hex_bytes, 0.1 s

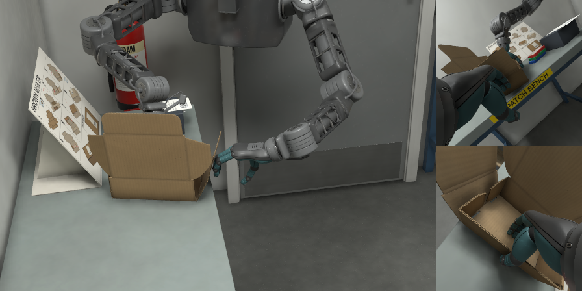R -211 1052 1680, 1 97 23, -3 23 -97, 53, tips 14 13 124, 21 81 125, 4 81 125, -13 82 122. L -19 1044 1612, -47 88 7, 87 47 -13, 62, tips 15 -9 124, 21 -86 125, 4 -86 125, -13 -88 122. Base. Camera 1897, -3 51 86, 100 5 0

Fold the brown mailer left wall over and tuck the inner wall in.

8008008008008008005968008008008008008008008008008008008008017937F57C48077FC4FD800800800800800800800800800800800800800800800
